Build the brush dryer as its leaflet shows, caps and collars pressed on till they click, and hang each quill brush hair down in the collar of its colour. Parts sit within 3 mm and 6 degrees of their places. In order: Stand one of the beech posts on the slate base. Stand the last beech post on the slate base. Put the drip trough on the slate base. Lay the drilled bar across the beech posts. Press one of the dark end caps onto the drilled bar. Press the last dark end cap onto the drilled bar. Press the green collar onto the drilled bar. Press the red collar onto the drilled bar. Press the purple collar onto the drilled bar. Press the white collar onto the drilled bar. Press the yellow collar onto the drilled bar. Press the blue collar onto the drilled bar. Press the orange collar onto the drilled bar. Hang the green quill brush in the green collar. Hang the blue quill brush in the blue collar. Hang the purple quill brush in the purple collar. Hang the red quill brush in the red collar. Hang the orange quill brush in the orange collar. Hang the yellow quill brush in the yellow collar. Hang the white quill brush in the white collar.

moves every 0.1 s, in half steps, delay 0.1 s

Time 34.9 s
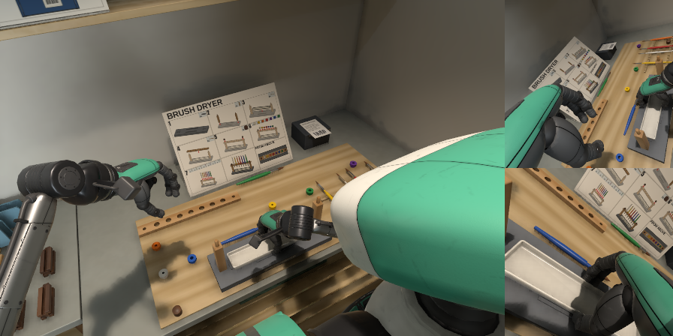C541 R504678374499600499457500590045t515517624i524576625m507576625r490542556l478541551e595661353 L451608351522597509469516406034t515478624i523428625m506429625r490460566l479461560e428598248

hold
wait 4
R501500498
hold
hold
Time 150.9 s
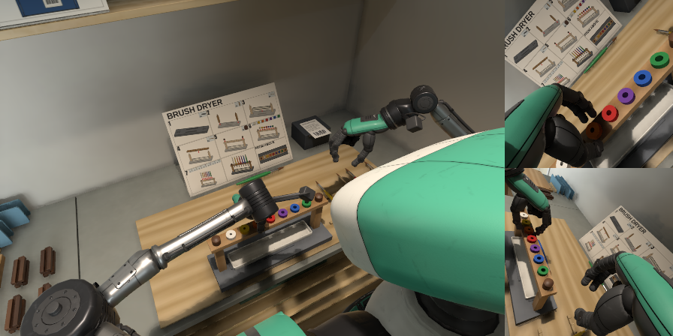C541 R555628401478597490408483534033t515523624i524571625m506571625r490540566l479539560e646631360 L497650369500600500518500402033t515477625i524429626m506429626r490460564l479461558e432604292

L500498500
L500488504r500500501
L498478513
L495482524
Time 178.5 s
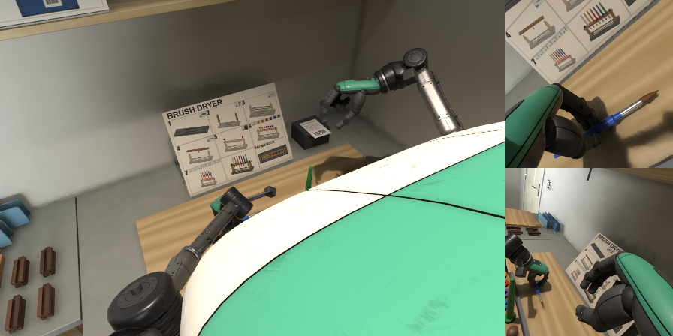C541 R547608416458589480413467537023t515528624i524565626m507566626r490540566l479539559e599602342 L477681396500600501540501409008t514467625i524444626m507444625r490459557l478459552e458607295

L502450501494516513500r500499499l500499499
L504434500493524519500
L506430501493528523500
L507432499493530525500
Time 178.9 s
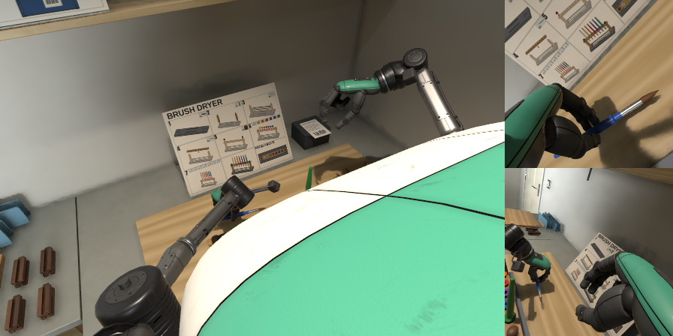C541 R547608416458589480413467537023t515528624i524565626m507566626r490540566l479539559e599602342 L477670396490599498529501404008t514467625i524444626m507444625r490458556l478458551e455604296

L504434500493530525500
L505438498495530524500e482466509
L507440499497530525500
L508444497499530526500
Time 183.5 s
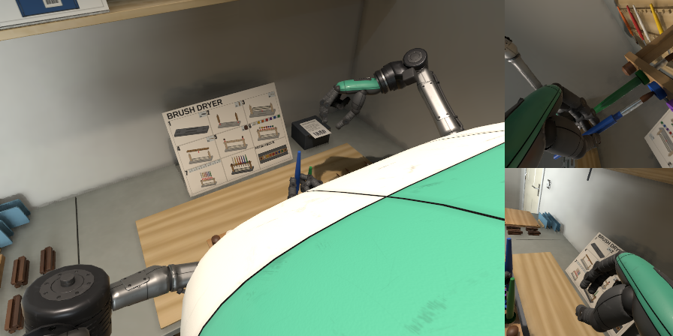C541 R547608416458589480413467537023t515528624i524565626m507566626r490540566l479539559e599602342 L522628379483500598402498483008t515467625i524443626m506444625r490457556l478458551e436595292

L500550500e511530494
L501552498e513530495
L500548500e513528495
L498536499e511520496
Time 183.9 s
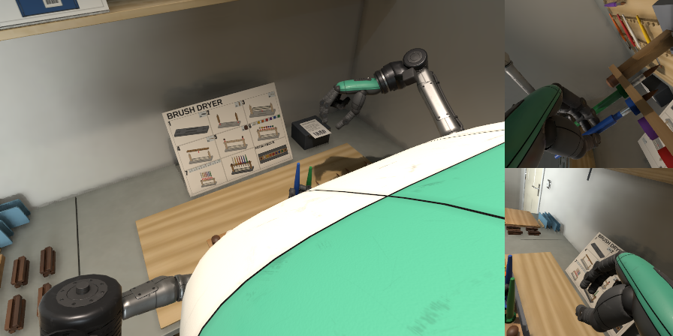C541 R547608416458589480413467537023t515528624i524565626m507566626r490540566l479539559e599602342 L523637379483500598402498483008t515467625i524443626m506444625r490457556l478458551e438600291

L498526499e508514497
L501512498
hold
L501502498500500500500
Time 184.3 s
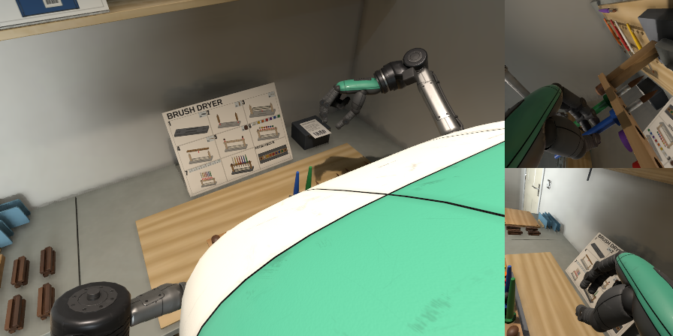C541 R547608416458589480413467537023t515528624i524565626m507566626r490540566l479539559e599602342 L522643379483499598402498483008t514467625i524444626m506444625r490457556l478458551e440603290

L500502500
hold
hold
Rt500496501i499506501m499496497
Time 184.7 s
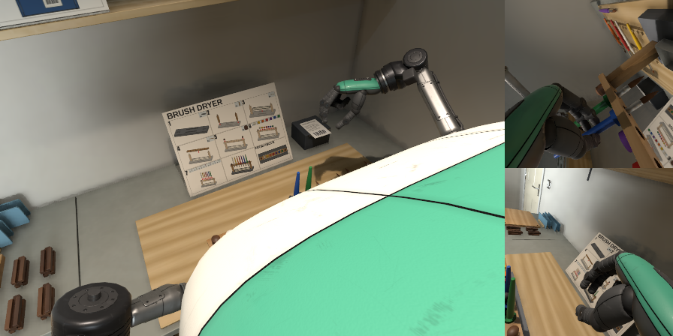C541 R547608416458589480413467537023t515528624i524565626m507566626r490540566l479539559e599602342 L522643379483499598402498483008t514467625i524444626m506444625r490457556l478458551e440604290

Rt500484502i498519502m498484485
Rt500471501i496529501m499477466
Rt501467498i496532497m501483457
Rt501475496i495522496
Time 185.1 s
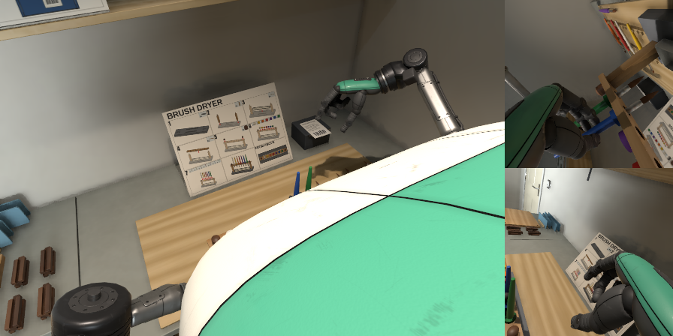C541 R547608416458589480413467537046t514507627i521590628m505545600r490540566l479539559e599602342 L522643379483499598402498483008t514467625i524444626m506444625r490457556l478458551e440604290

Ri495511497
Rm500500495
Rm500501496
hold
hold
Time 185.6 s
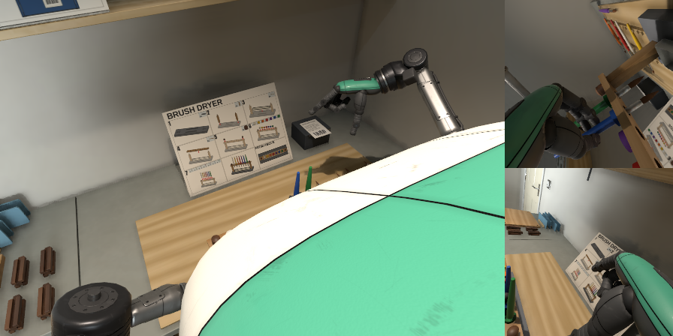C541 R547608416458589480413467537072t515488623i515606624m506543575r490540566l479539559e599602342 L522643379483499598402498483008t514467625i524444626m506444625r490457556l478458551e440604290

hold
R523524498502506496500t500504501i500499500 L500500500t502485495m499507497
R547552493503512493500t500513502i500494502 L500498500t501493498i500503499m500503499
R568574488503518488500t500516500i500489501 Lt500501500i500499500m501500500
R575580486504522486500t500515495i500485498 L502498496t500501500m500499500
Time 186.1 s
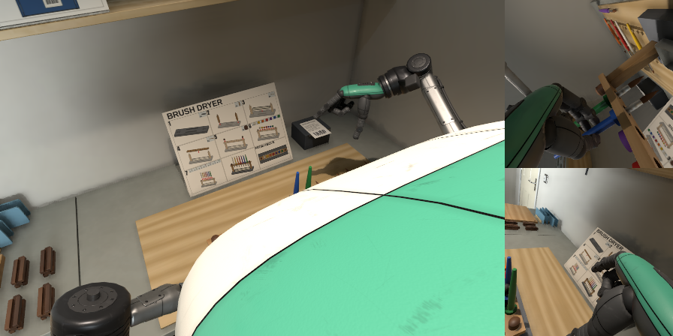C541 R551613415460590483414469540066t515492624i515604624m506543574r490540566l479539559e602604339 L522643379483499598402498483008t514467625i524444626m506444625r490457556l478458551e440604290

R577582487505526485500t500512488i500488496 L503498484t500501500i500498500m500498500
R575582486505528485500t501511484i500490489 L505496471498498499500t500502500i500498500m500498500
R573582486503530484500t501510488i501489485 L504482469493498497500t500504500i500496500m500496500
R575584486502530481500t501512493i501489487 L501462474486496493500t500505500i500492500m500493500r500500503l501502502
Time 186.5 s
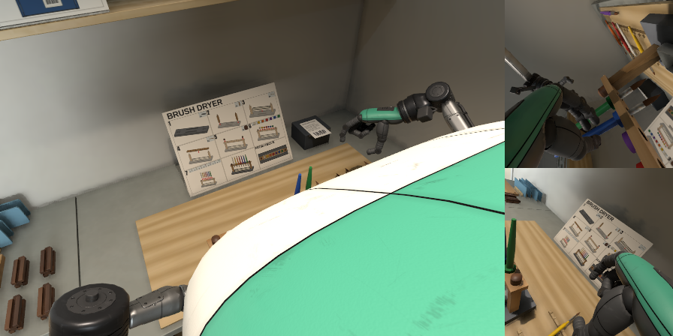C541 R567630413467594492419476554038t516512613i515586620m506543574r490540566l479539559e614611327 L523643376482500598402498482012t514469625i524441626m507442625r490457556l478458551e439604289

R575584486500530480500t500510497i501490493 L492432483477494487500t501502500i500494500r500501504l500501503e471448506
R574584488500532480500t501511499i501490498 L481412489470492484500t501500499r500502507l500501504e464428507
R572584487500532480500t501506500i501492500 L468408492466492482500l500501503e457416502
R571586489499530479500t500498499i500499499m500500499 L458416491466492482500i500500499r500500503l501503504e453414491
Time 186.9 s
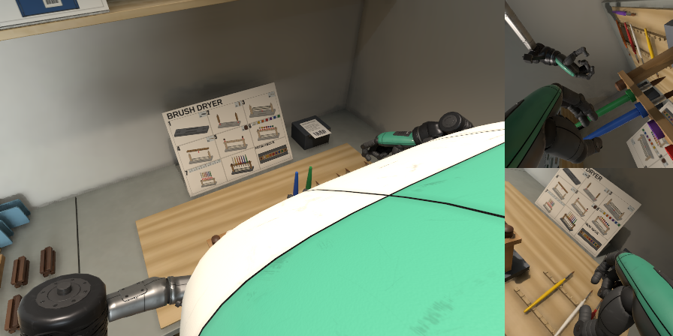C541 R583647411478598499431485570018t517525606i517571608m506543574r490540566l479539559e622615314 L522631372479516597402503479022t515473625i524435626m507435625r490458560l478459554e433595290

R569586488498528481500t499493500i500499500m500501500 L444428492466490482500r500500502l501502503e452420480
R569588490498528481500t500499500i501496500m500500501 L437442493465490481500r500500502l501501503e451428468
R566592491497526483500i500496501m500500501 L432456495465492479500e455430464
R559592492496522485500t500504500i500497500 L429464496465492479500r500501501e456432457
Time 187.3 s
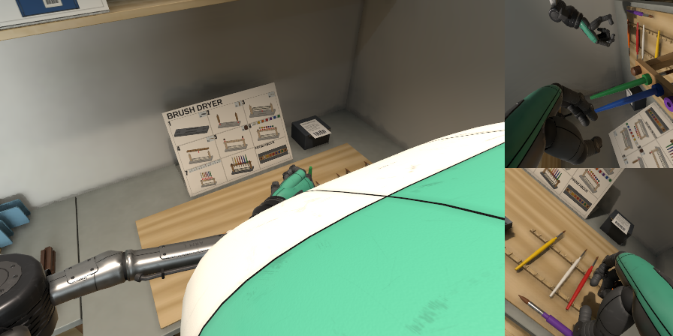C541 R598665409492600501445494584018t517523606i517567607m506544574r490540566l479539559e625618306 L511617370477541588405509471022t515472624i524435625m507435625r490459564l479462558e424579286

R543584494496518489500t500504500i500499500 L427474497465490479500r500501501l500499501e459442455
R523566498499512493500t500501499i501498499m500500499 L425476500468490478500e468440456
R508542497500506496500t500504498i501495498m500500497r500500498l500501498 L425488500466492478500e473444454
R500514500t500501500i499500500m500500499r500500501l500501500 L425488500466492478500e479436455
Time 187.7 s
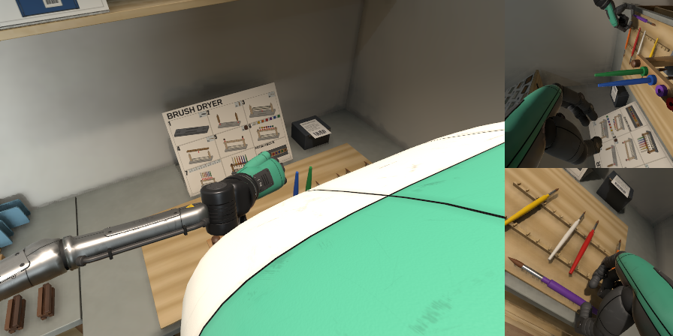C541 R608682407499600500456500590012t517528606i518565608m506544574r490540566l479539559e623621305 L496612368480563575409515462022t515472624i524435625m507435625r490460566l479461559e415566277

Rt500502500i500498500r499500500 L426492498466492478500
Rt500500501i499502501m500500502r500500501 L424500498466490478500
L427498501471490478500e495458469
L428498502473492478500e484502473
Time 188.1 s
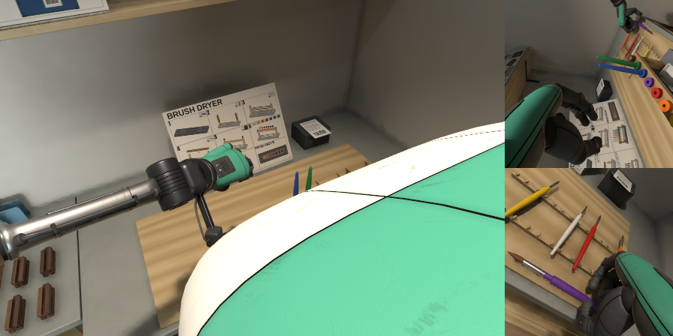C541 R608684407500600500457500590009t517530606i518563607m506543573r490540566l478540559e623621305 L481611368488581557414520453022t515472624i524435625m507435625r490460566l479461560e412553268

Ri500501500 L427504501471492478500e474540475
L421508498470492475500e474556479
L417514499469492472500e477556478
L415518498471492473500
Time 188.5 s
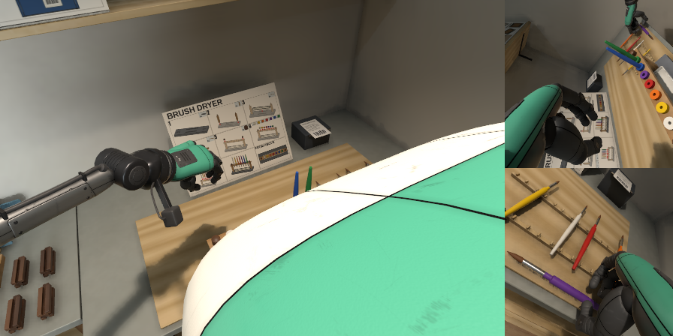C541 R608684408500600500457500590010t517530606i518564608m506543574r490540566l478540559e623621305 L466612368498592540421523443022t515472624i524435625m507435625r490460566l479461560e408558263

L414532500471492473500
L416548500471492473500
L434560500476492476500
L460562501482494481500
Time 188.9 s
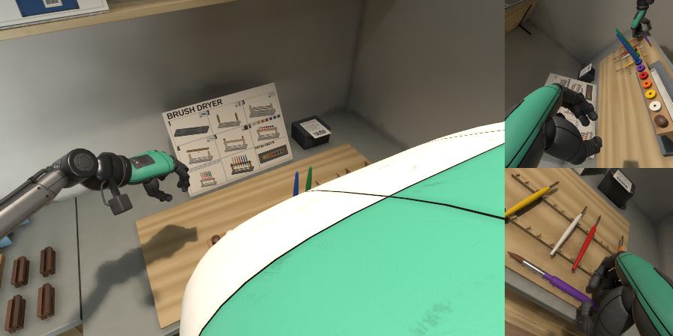C541 R608684407500600500457500590010t517530606i518565608m506544574r490540566l478540559e623621305 L449618367515597521429525434022t515472624i524435625m507435625r490460566l479461560e406569261

L482546500488496488500
hold
hold
hold
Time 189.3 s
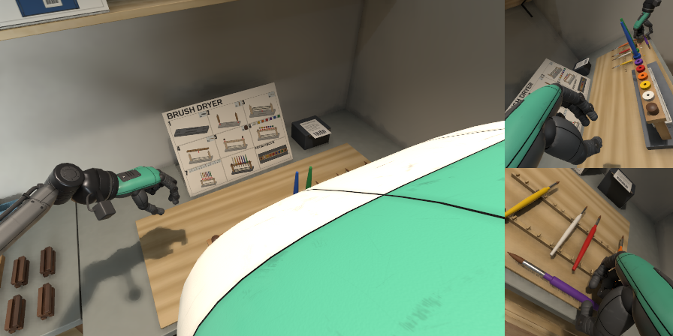C541 R608684408500600500457500590010t517530606i518565608m506544574r490540566l478540559e623621305 L443628367524596512434526429022t515472624i524435625m507435625r490460566l479461560e407575263

R501514498 L500500500
R502526496
R502532496
R501526498
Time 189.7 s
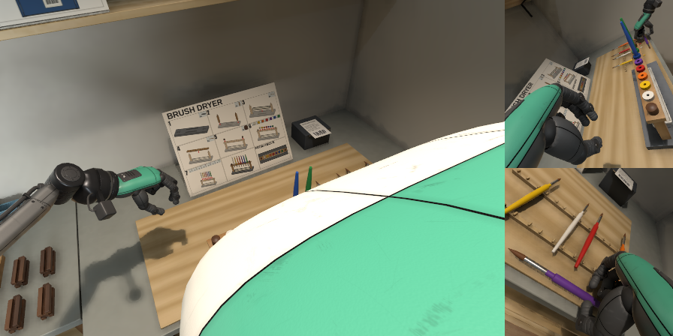C541 R608686407500600500457500590010t517530606i518565608m506544574r490540566l478540559e622622305 L444628366524596513434526429022t515472624i524435625m507435625r490460566l479461560e407575263

R500518500
R500506500
hold
L500500500
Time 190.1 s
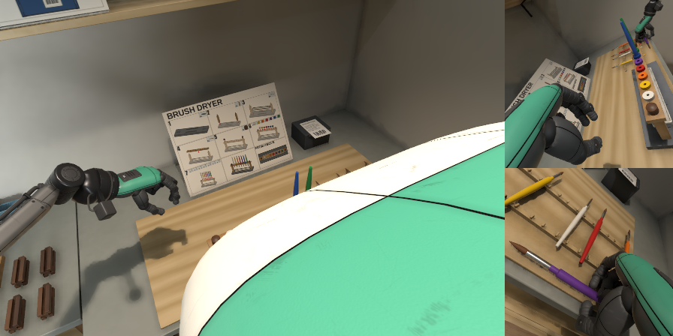C541 R608690407500600500457500590010t517530606i518564607m506544574r490540566l478540559e620623305 L444628366524596513434526429022t515472624i524435625m507435625r490460566l479461560e407575263

Rt501502500i500498501
Rt500505500i500496501
hold
Ri500496500
Ri500495500
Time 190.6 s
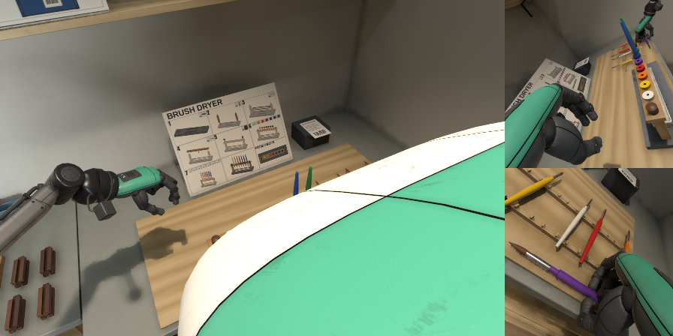C541 R608690407500600500457500590004t517534606i518561607m506543574r490540566l478540559e620623305 L444628366524596513434526429022t515472624i524435625m507435625r490460566l479461560e407575263

Rt500501500
Rt500498500i500499500
Rt501501499i501499499m500500498r500500499l501500499
Rt501503498i501498498m500500497r500500497l501500497
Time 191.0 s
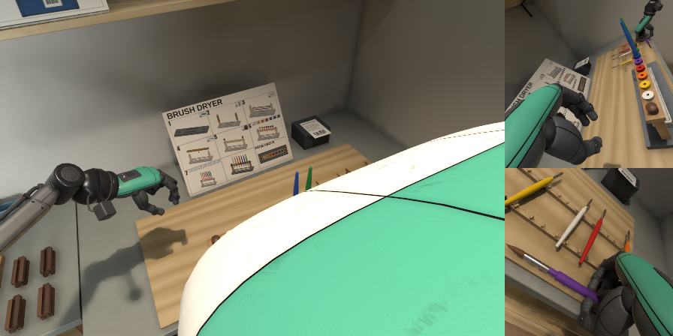C541 R608690407500600500457500590003t517533606i518559607m506543574r490540566l478540559e620623305 L444628366524596513434526429022t515472624i524435625m507435625r490460566l479461560e407575263

Rm500500497
Rt500504498i500496499m500500497r500500497
Rt500503499m500500497r500500497l500500498
Rm500500497l500500498
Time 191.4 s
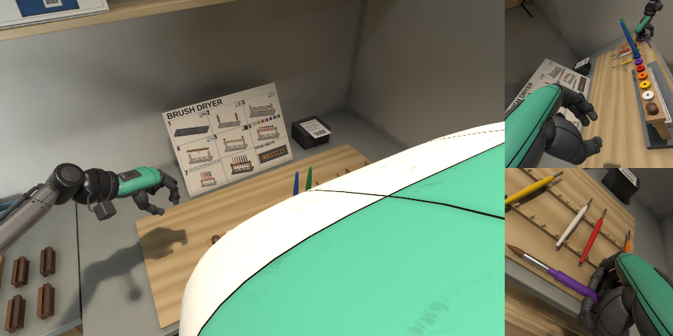C541 R608690407500600500457500590002t518535605i519558606m506544570r490540562l479540556e620623305 L444628366524596513434526429022t515472624i524435625m507435625r490460566l479461560e407575263

Rt500504499m500500497r500500497l500501498
Rm500500497r500500497l500501498
Rm500500497l500501498
R502500501
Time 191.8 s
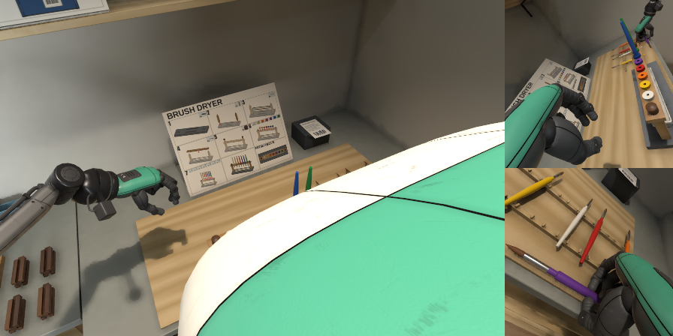C541 R608690407500600500457500590001t517535606i518558607m506544567r491540559l479541553e620623305 L444628366524596513434526429022t515472624i524435625m507435625r490460566l479461560e407575263

R502494501t501504498m500500497r499501498l500501498
R500486500
R500480500
R500480500i501496499m500501499r500502499
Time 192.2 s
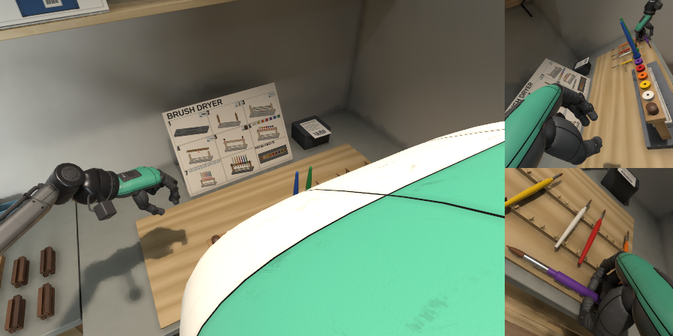C541 R608688407500600500457500590001t518535606i518558607m506544563r490541557l478542551e621623305 L444628367524596512434525429022t515472624i524435625m507435625r490460566l479461560e407575263

R500486500
hold
hold
hold
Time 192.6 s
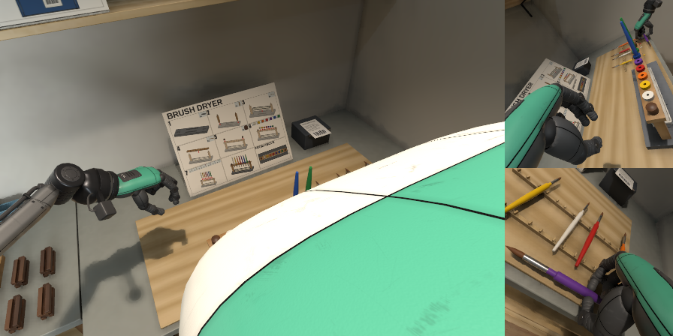C541 R608686407500600500457500590002t518535606i519558608m506545563r490542556l478542551e622622304 L444628366524596513434526429022t515472624i524435625m507435625r490460566l479461560e407575263

R492470512503496493500
R481438526506494487500
R468412536509492480500
R458408538511492476500i500495498r500501500
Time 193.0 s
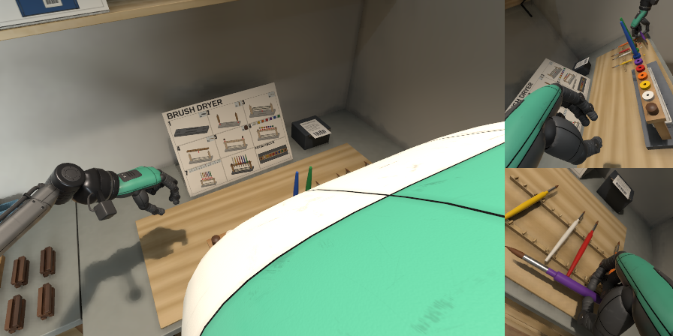C541 R606678411506600503455500589002t518535606i519558608m506545563r490542556l478542551e623620306 L444628366524596513434525429022t515472624i524435625m507435625r490460566l479461560e407575263

R447404537515490474500
R441406532515490472500
R434410524518488471500
R427414519518488471500
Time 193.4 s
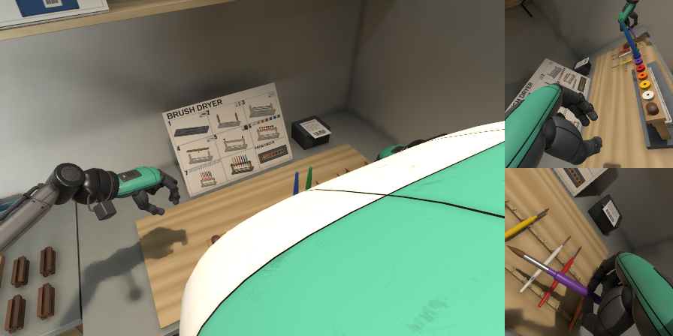C541 R596659418525596514449501586002t518535606i518558608m506545563r490543556l478542551e624615312 L444628367524596512434525429022t515472624i524435625m507435625r490460566l479461560e407575263

R420420511519488469500
R414424504521488470500
R409434497523488471500
R407440492522488471500
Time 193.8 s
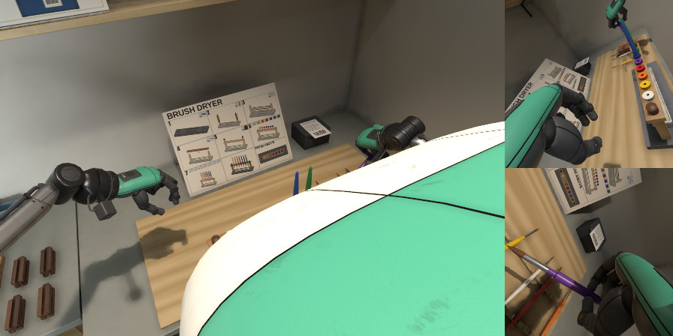C541 R580642421542585530442500581002t518535606i518558608m506545563r490543556l478542551e621613318 L444628367524596512434525429022t515472624i524435625m507435625r490460566l479461560e407575263

R407448487523488469500
R406452483525486470500
R403458477524486472500
R402462474523488473500
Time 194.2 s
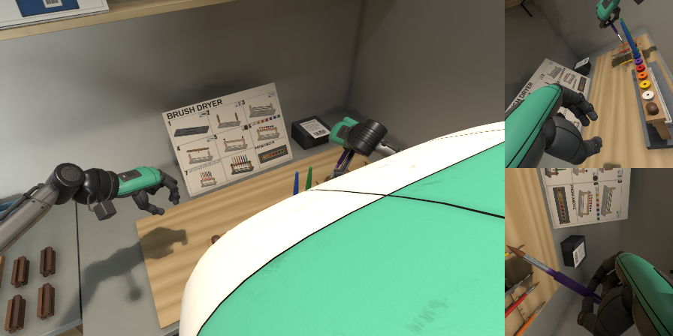C541 R561631419555568548434500575002t518535606i518558608m506545563r490543556l478542551e614615324 L444628367524596512434525429022t515472624i524435625m507435625r490460566l479461560e407575263

R401466471526488472500
R400468469526488472500
R399470461528488473500
R400470458527488475500
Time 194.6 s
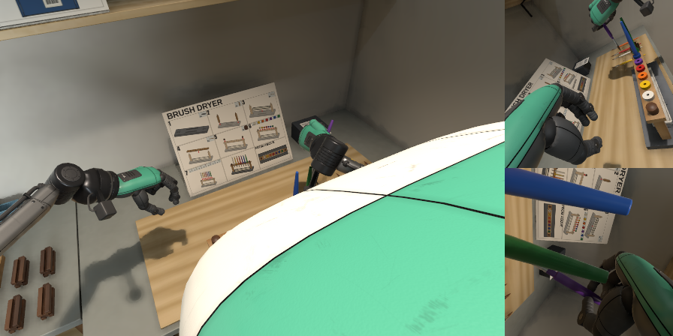C541 R541623413562547563428500570002t518535606i518558608m506545563r490543556l478542551e603619329 L444628367524596512434525429022t515472624i524435625m507435625r490460566l479461560e407575263

R401472452527488475500
R406472445526488477500
R415476432525488479500t500504499i501495497
R427482420525488481500
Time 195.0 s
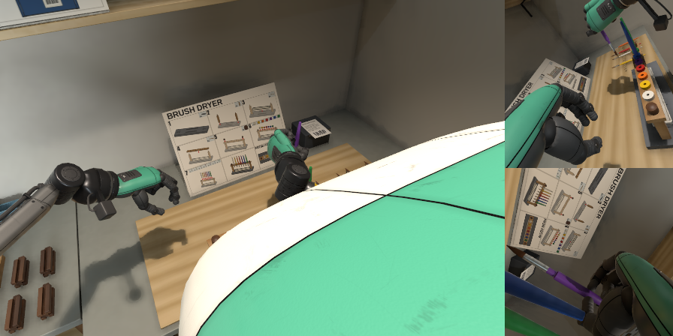C541 R521616403562523575423500563002t518535606i518558608m506545563r490543556l478542551e590623331 L444628367524596512434525429022t515472624i524435625m507435625r490460566l479461560e407575263

R454492405524490482500
R481504403521492483500e504514486
R502516424517494488500e518510486 Le500492500
R511524452511498492500e521506488
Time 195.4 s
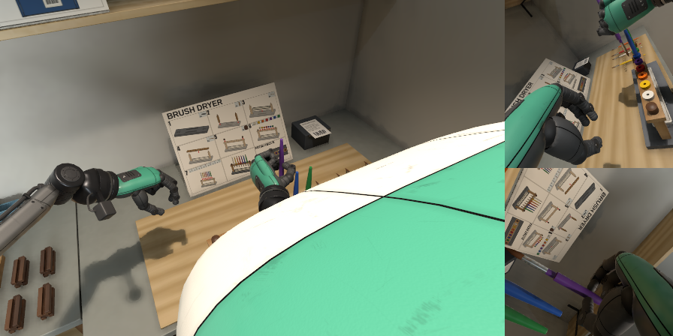C541 R512614384558503582418500558002t517534606i518557608m506545563r490543556l478542551e586626329 L444628366524596512434526429022t515472624i524435625m507435625r490460566l479461560e407575263

R509518480
R504508495501500498500
hold
R500500500
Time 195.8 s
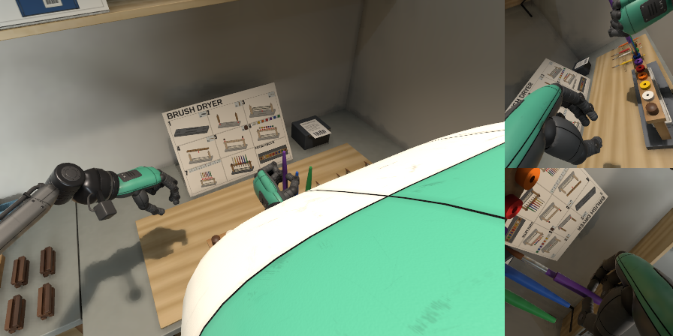C541 R514617380557499582418500557002t517534606i518557607m506545563r490543556l478542551e589627328 L444628366524596512434525429022t515472624i524435625m507435625r490460566l479461560e407574263

hold
R500498500498500504500
R498500499499500506500
R498500499498500508500
R498500499
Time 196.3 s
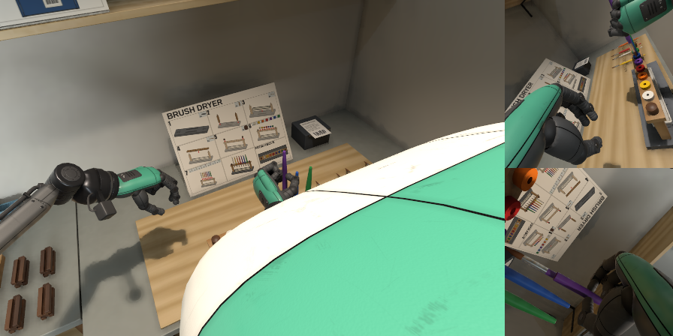C541 R514617380557500582418498557002t517534606i518557607m506545563r490543556l478542551e589627327 L444628366524596512434525429022t515472624i524435625m507435625r490460566l479461560e407574263

R498500499498500504500
hold
hold
hold
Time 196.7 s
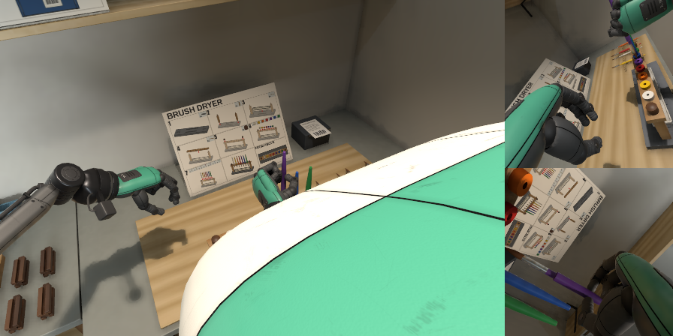C541 R513618380557503582418497557002t517534606i518557607m506545563r490543556l478542551e588627327 L444628366524596513434525429022t515472624i524435625m507435625r490460566l479461560e407574263

R503502499
R503506499
R500516500
R500522500
R500530500
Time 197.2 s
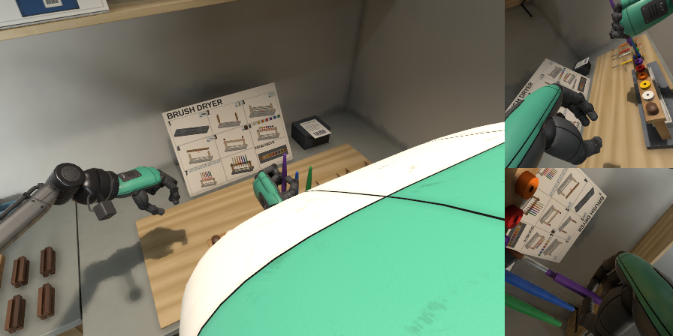C541 R513620380557503582418497557002t517534606i518557607m506545563r490543556l478542551e589627327 L444628366524596513434525429022t515472624i524435625m507435625r490460566l479461560e407574263

R500534500
R500542500
R500546500
R500550500
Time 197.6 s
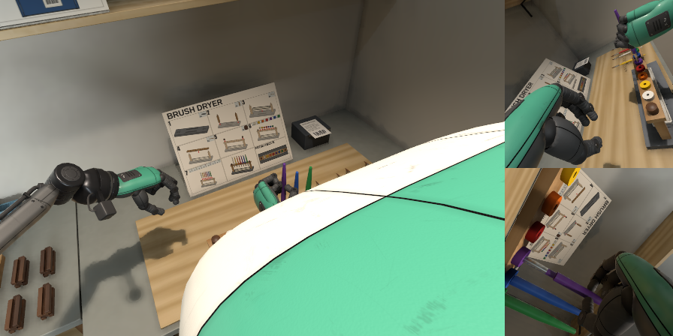C541 R513627380557503582418497557002t517534606i518557607m506545563r490543556l478542551e589629325 L444628366524596513434525429022t515472624i524435625m507435625r490460566l479461560e407574263

R501548498
R501536498
R500524500
R500512500
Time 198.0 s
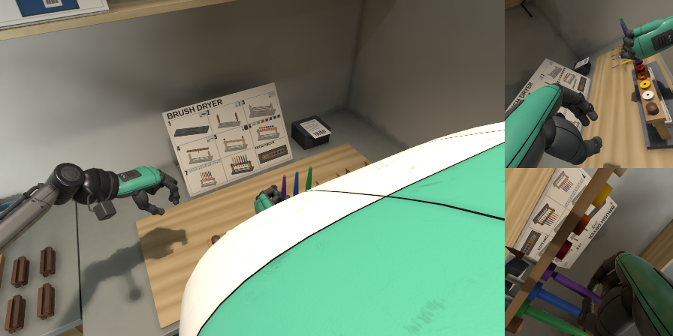C541 R513636380557503582418497557002t517534606i518557607m506545563r490543556l478542551e590631322 L444628366524596512434525429022t515472624i524435625m507435625r490460566l479461560e407574263

hold
hold
R500500500t501502499i501498499
R500498500t501500500i500499500
Rt500499500i500501500
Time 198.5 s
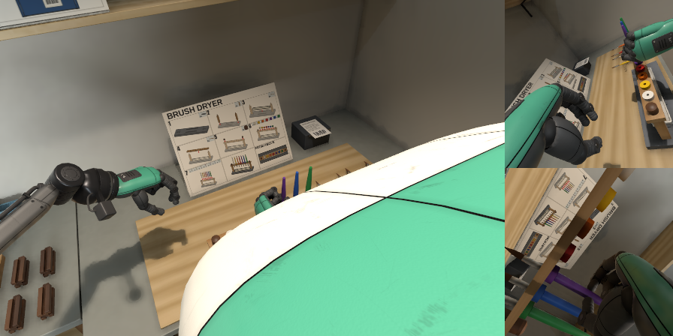C541 R513637380557503582418497557002t517534606i519557608m506545563r490543556l478542551e590631322 L444628366524596513434525429022t515472624i524435625m507435625r490460566l479461560e407574263

R499498497t500498500i500502500
R490498484t500497501
R480492471t500496501i500503499
R480466471t500496500i499505500m500499504r500498503l500498502e480502506
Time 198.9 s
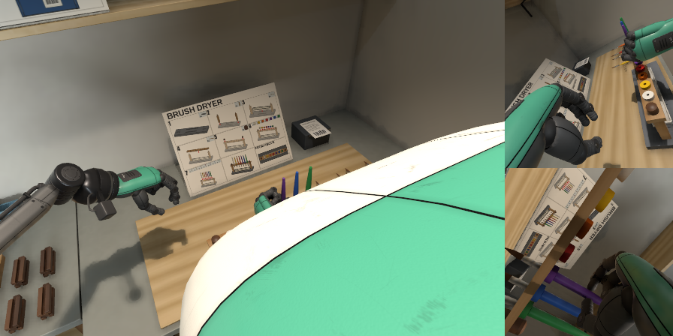C541 R513637379557503582418497557005t517532607i519559608m506545563r490543556l478542551e589631322 L444628367524596512434525429022t515472624i524435625m507435625r490460566l479461560e407574263

R489436482t500498499i499505500m500498507r500497504l501497503e484492515
R505406494m500499509r500498507l501498505e494484522
R522394506l501499504e507480523
R545404521m500501504r500500504e531472523
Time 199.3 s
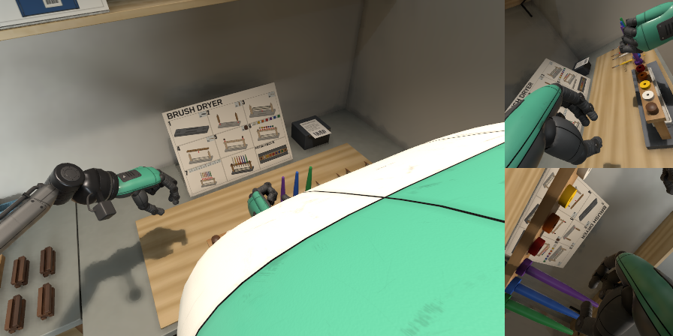C541 R510625375557503582418497557010t517529606i518565608m506543569r490540560l479539554e586630324 L443628366524596513434526429022t515472624i524435625m507435625r490460566l479461560e407574263

R566422538m500501502l500500502e557464520
R585452553m500500502r500500502l500500502e583456510
R594480559502502501500r500500502e597450501
R594494559497508501500l500500502
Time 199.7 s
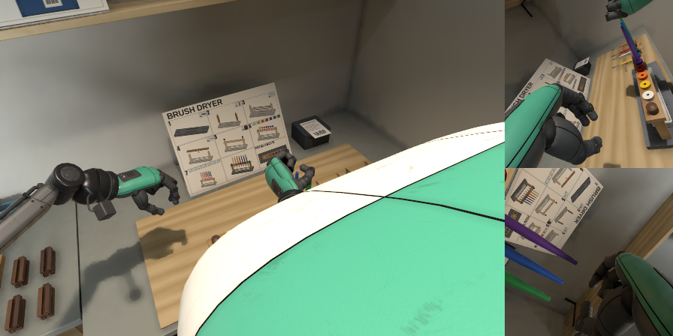C541 R523609382557503582418497557011t517529606i518565608m506544573r490540564l479539558e597623328 L444628366524596513434526429022t515472624i524435625m507435625r490460566l479461560e407574263

R587496559491516505500
R577496553485524508500
R566498548482530509500
R558496545480534510500
